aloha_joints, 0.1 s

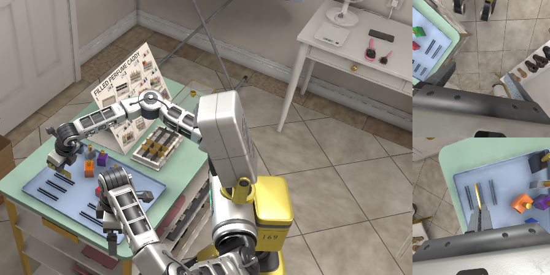R joints 102 33 -114 65 -88 71 63, 616 -283 886, 24 -15 -96, -52 -85 0, 3. L joints 134 36 -103 100 -53 98 -117, 380 136 1107, 0 0 -100, 0 100 0, 110. Torso joints 338. Base. Camera 297 901 2207, -11 -72 -69, -99 4 12
[2.340, 0.623, -1.797, 1.740, -0.924, 1.707, -2.050, 1.00, 1.778, 0.572, -1.991, 1.127, -1.538, 1.237, 1.106, 0.03, 0.338, 0.000, 0.000, 0.000]

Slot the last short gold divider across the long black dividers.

[2.340, 0.623, -1.797, 1.740, -0.924, 1.707, -2.051, 1.00, 1.849, 0.793, -2.024, 1.434, -1.599, 1.240, 1.183, 0.00, 0.338, 0.000, 0.000, 0.000]
